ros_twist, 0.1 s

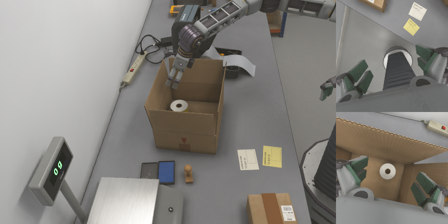R 679 -673 227, 22 -31 -92, -81 -58 0, 112. L 507 -34 369, 0 0 -100, 0 -100 0, 112. Camera 1303 224 1070, -38 -61 -69, -78 61 -11

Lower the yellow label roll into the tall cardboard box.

right_twist: {linear: {x: -0.005, y: -0.002, z: 0.214}, angular: {x: 0.00, y: 0.00, z: 0.00}}
right_gripper: {position: 0.112}
left_twist: {linear: {x: 0.000, y: 0.000, z: 0.000}, angular: {x: 0.00, y: 0.00, z: 0.00}}
left_gripper: {position: 0.112}
